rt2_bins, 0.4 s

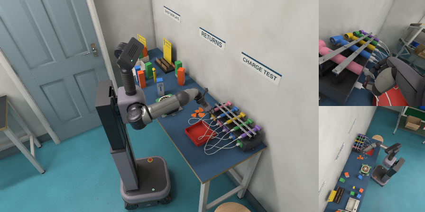R 582 43 109, 43 6 -90, 26 -97 6, 4, tips 17 27 91, 15 47 92, 6 38 52, -9 37 47. Base. Camera 165 -1030 1260, 3 73 -69, 99 -12 -9

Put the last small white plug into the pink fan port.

0 127 128 127 124 144 141 255 128 128 128 128 128 128 128 128 128 128 128 128 128 128 128
